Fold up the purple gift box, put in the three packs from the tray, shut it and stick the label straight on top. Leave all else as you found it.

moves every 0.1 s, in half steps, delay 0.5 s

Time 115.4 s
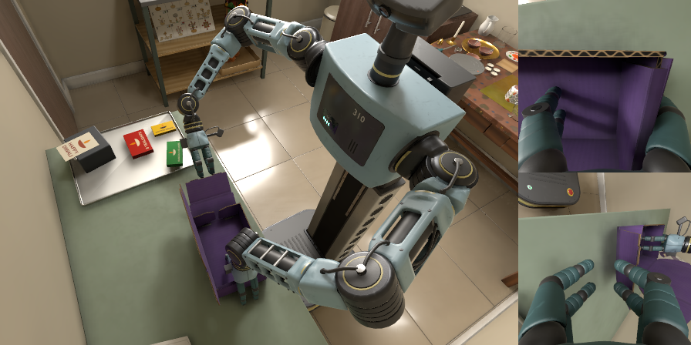C554 R470713402527569433524427436028t519478631i519521631m481522631r481478631e496637491 L501729324499600501537502407112t519566631i519434631m481434631r481566631e552629287

R534484417519500508500
R534498423530500511500
R527506437537500515500 Li500503501
R519510456541500516500i500504501m500502501
R511514470544502517500 Lr500498502
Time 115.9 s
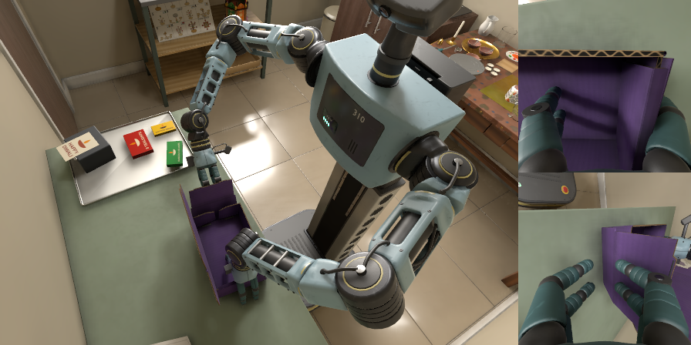C554 R477713385526571435525430433029t519477631i519522631m481522631r481478631e490640484 L501729324499600502537502407112t519566631i519434631m481434631r481566631e552629287

R506514482544502519500i500505502
R503514489544502519500i500502501
R504516493544500517500m500501501e478488417
R504518493546500517500i500499500
R503520495546500517500m500501501
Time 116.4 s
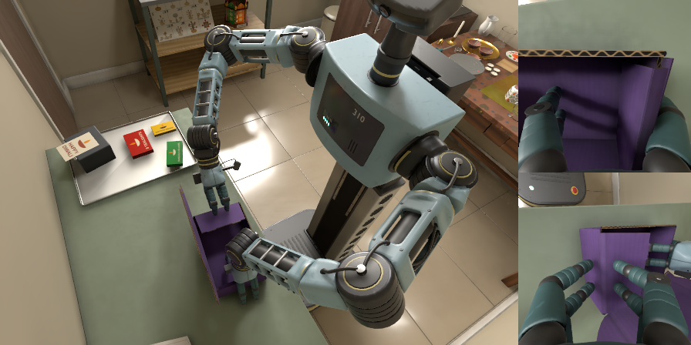C554 R483711371521583448530444423026t519477631i519519630m481521630r481478631e481641469 L501729324499600502537502407112t519566631i519434632m481434631r481565631e552629287

R503522495546500517500 Li500503501r500499501
R503522495544500517500e505512408 Lr500499500
R503524497544500517500e515530413
R503524497544500517500e525548415 Li500503501
R502522499537500515500t500504499i500494498m500494498r500505499e526544433
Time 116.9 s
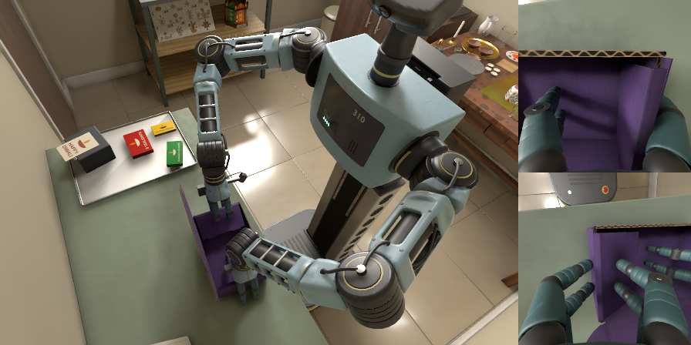C554 R484714368509597477535475410031t519477631i519524631m481522631r481477631e476639452 L501729324499600501537502407112t519566631i519434631m481434631r481565632e552629287

Rt500507498i500490497m500490497r500509498 Lr500499500
R500508506m500490497 Li500503501
R500504508t500507498i500493498m500492498r500510497 Lm500504502
R498502509t500507498i500494498m500492498r500510497
R498500509499500498500t500506498i500493498m500492498r500510497
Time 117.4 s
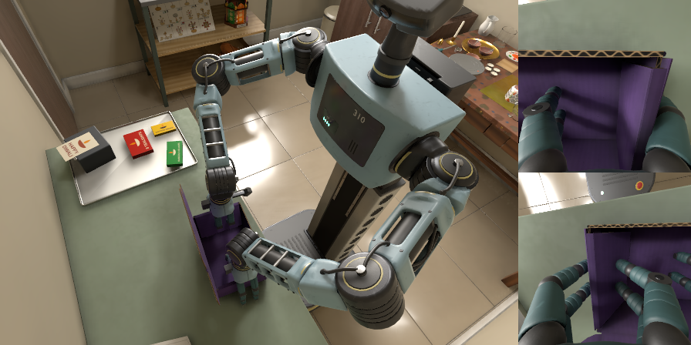C554 R484719367495599513536514408030t519477631i519523631m481523632r481477631e477643433 L501729324499600501537502407112t519566631i519434631m481434631r481565632e552629287

R499498511495500495500t500506498i500492497m500491497 Lr500499500
R497498511488500493500t500506498i500490497m500489496r500510496 Lr500500499
R499496511481500492500t500506498i500488496m500487495r500511496 Lr500501500
R499496511477500492500t500506498i500487495m500485494r500511496
R498494509475500490500t500506498i500485495m500484494r500512496
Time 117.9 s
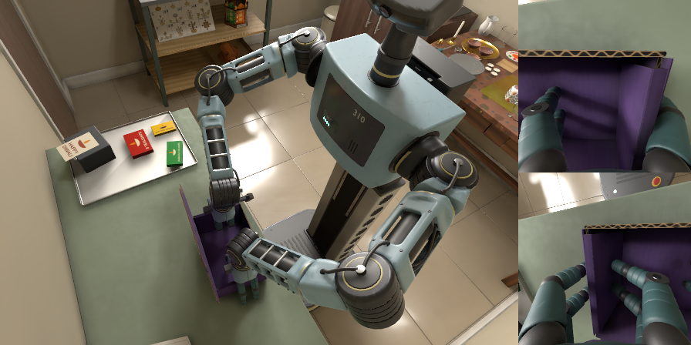C554 R484721368491597522535524409019t519482630i519517630m481517630r481482630e479646428 L501729324499600501537502407112t519566631i519434631m481434631r481566631e552629287

R498494507472500489500t500507498i500484494m500484494r500512495 Lt500499501i500504502
R497494505474500488500t500507497i500484493m500483493r500513494 Li500505502
R497496505477500490500t500508497i500484493m500483493r500515494 Lm500506502r500499500
R499496504481500492500t500509497i500483492m500482492r500516493
Rt500509497i500482492m500481491r500517493 Lt500498500
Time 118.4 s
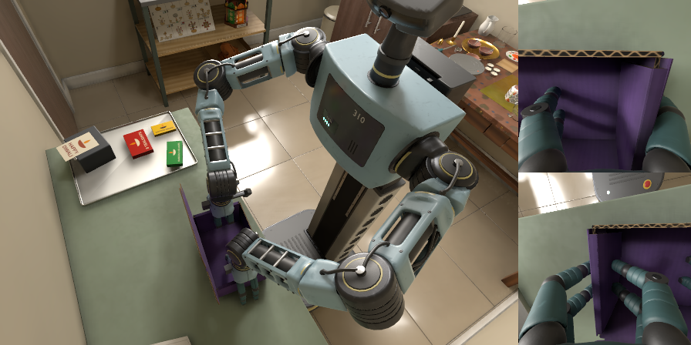C554 R483720369495599513536514408016t519484629i519517630m481517630r481485629e478646436 L501729324499600502537502407112t519566631i519433631m481433631r481566631e552629287

Rt500509496i500481491m500480490r500517492 Li500506502m500507502r500499501
R500496500498500499500t500510496i500479490m500478489r500518491 Lt500497500
Ri500478489m500477488r500519490
Rt500511495i500477488m500476488r500520490 Lr500496501
Rt500512495i500477488m500476487r500521489 Lt500495502i500509503m500509503r500491502
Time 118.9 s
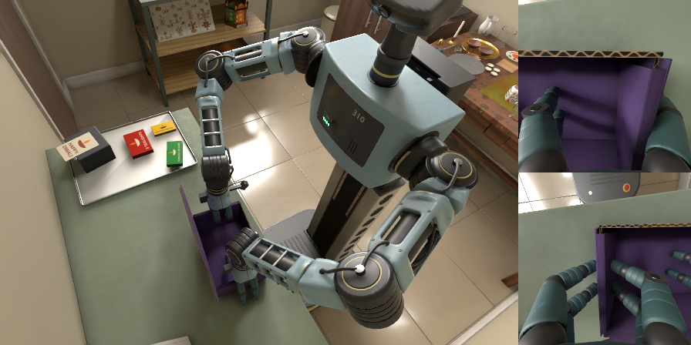C554 R483720370502600494536494407013t519486629i519515629m481515630r481486629e478646447 L501729324499600501537502407112t519567631i519433631m481433631r481567631e552629287

Rt500513494i500477487m500476487r500522488 Lr500490503
Ri500480489m500479488r500523488 Lt500496502i500508503m500508503r500492502
R502496499502500501500t500508496i500487493m500486492r500517491 Li500507502m500507502r500495501
R501498498509500504500t500504499i500492496m500491496r500512495 Lt500498501i500505502m500505502r500497501
R503498495519500508500t500501500i500496498m500495497r500508497
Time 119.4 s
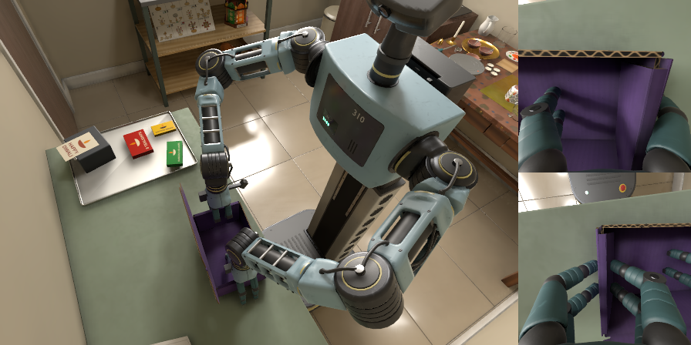C554 R483720370503600492536491407011t519486629i519513629m481513629r481487629e478646448 L501729324499600501537502407112t519566630i519433630m481433630r481567631e552629287

R504500493525500510500t500500501i500498499m500497498r500505498 Lt500499500i500504501m500504501r500498500
R504498493525500510500t500499500i500501500m500499499r500503498 Lr500499500
R503498495517500508500t500499500i500502501m500501500r500502499
Rt500499500i500503501m500502501r500502499 Li500503502m500503502
Rt500503500i500497500m500500501r500506499
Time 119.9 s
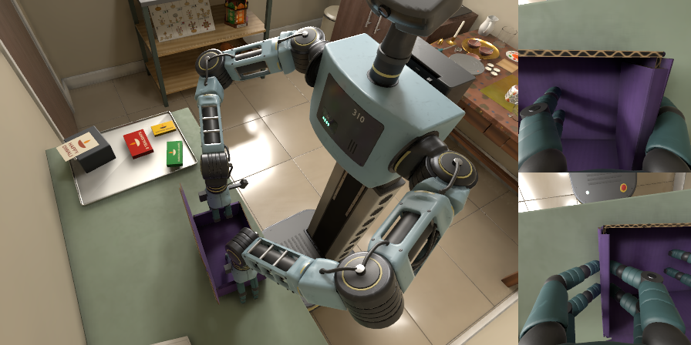C554 R483720370502600494536493407005t519488628i519509628m481509628r481489628e478646447 L501729324499600501537502407112t519564631i519433630m481433630r481563631e552629287

Ri500497500m500497500r500505499
Rt500502500i500498500r500504499
R503500497t500502500i500498500r500505499 Lt500501500i500502501m500502501r500502500
hold
R502500499498500499500t500505499i500495498m500494498r500509497
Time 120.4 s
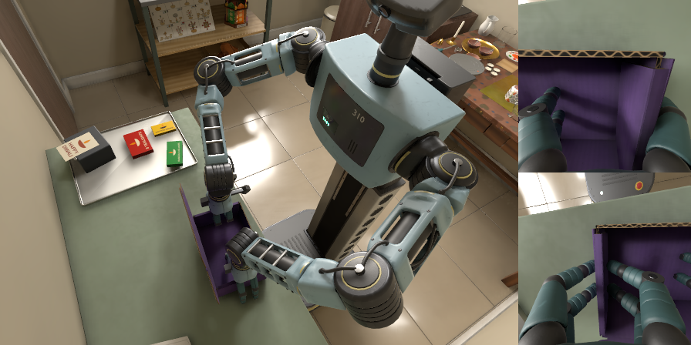C554 R483720370497600508536508407010t519485629i519511628m481511628r481486629e477646439 L501729324500600501537501407112t519565631i519433630m481433630r481564631e552629287

R501498502488500495500t500512495i500485492m500485493r500519491 Lt500499500i500503501m500503501r500499500
R499498504479500491500t500518491i500477485m500477486r500527484
R499496504470500489500i500477486m500477486
R499494504470500489500t500516492m500477486r500526485 Lt500500501i500502501m500502501r500501501
R501494502479500491500i500477486
Rt500515493m500476485r500525486
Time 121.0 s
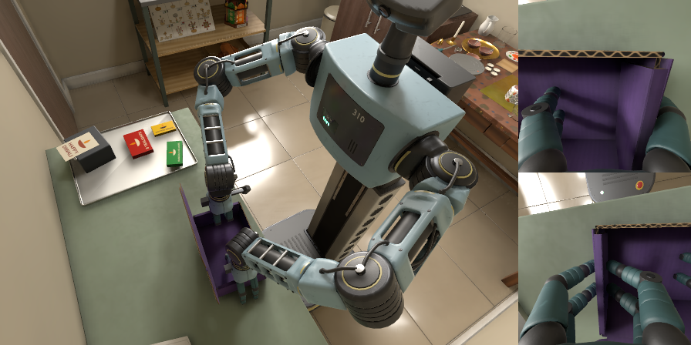C554 R483720369497600508536509407007t519486630i519509629m481510628r481486630e477646439 L501729324499600501537501407112t519565631i519433631m481433630r481565631e552629287

Ri500476484 Lt500498500i500504501m500505501r500497500
Lt500496500i500508502m500508502r500493501
Lt500496501i500508503m500509503
Li500508503r500493502
R502498499502500501500t500512495i500478486m500478486r500522488 L504502499t500495502i500510504m500510504r500492503
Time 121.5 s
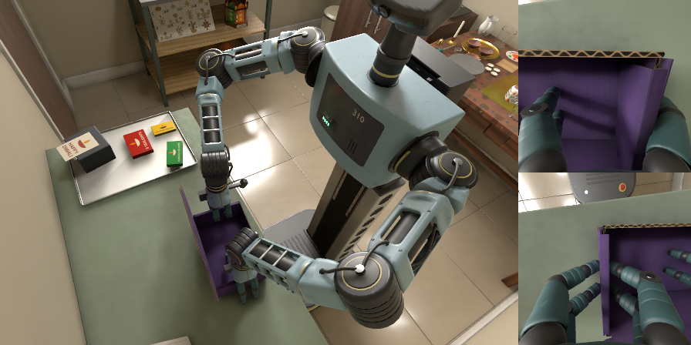C554 R483720370503600491536491407004t519489629i519508628m481509628r481489629e478647449 L501729324499600501537502407112t519565631i519433630m481432630r481565631e552629287

R501500498514500505500t500509497i500482490m500482490r500517492 L504464499t500494502i500512504m500512504r500491503
R503502497523500508500t500507498i500485492m500484492r500514494 L504418499r500491502
R503502497520500507500t500506498i500487493m500487493r500512495 L507374494t500497501i500509502m500509502r500494501
Rt500505499i500489494m500488494r500510496 L511356493502500501500t500497501i500507501m500506501r500494501e539422473
Rt500504499i500490495m500490495r500509497 L512370497516500506500t500501498i500497497m500497497r500503497
